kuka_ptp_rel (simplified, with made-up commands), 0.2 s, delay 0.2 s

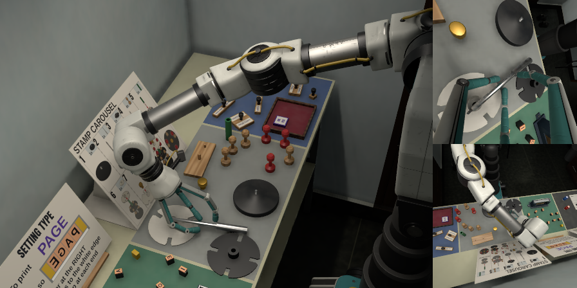R joints 77 -7 -102 33 -79 97 85, 494 86 29, -48 -13 -87, -65 72 25, 40, tips 0 -20 200, 34 20 200, -17 9 200. Torso joints 307. Base. Camera 74 830 1140, 31 -64 -70, -92 -40 -4

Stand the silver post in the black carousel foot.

PTP_REL {A1 -0.15, A2 -0.20, A3 -0.11, A4 -0.43, A5 -0.03, A6 0.09, A7 0.44}
GRIP(40.1)
